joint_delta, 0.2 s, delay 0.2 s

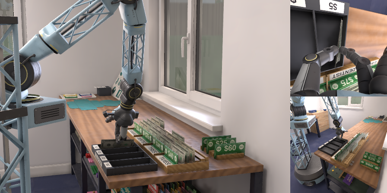R joints 51 47 35 130 1 11 -81, 546 -54 62, 14 40 -91, 54 73 41, 0, tips 0 -12 175, 30 125 157, 0 10 178, -30 125 157. Torso joints 517. Base. Camera -819 -1223 539, 79 59 -15, 60 -80 0

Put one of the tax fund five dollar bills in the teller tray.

R505501503501499500497500t500501499i500500501m500498499r500500500
